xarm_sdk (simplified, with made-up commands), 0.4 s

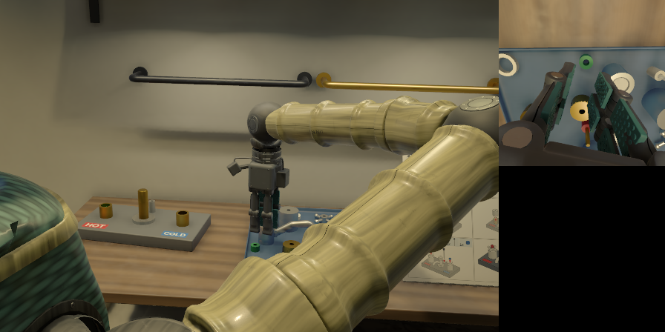R 775 -96 78, 0 0 -100, 100 -3 0, 28. Base. Camera -203 -393 536, 90 31 -30, 33 -94 2
arm.set_servo_cartesian([775.2, -96.4, 78.2, 179.9, 0.0, 88.0])
arm.set_gripper_position(212)
base.move(0.0, 0.0, 0.0)

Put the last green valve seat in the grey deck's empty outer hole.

arm.set_servo_cartesian([775.4, -95.5, 72.5, 179.9, 0.0, 88.0])
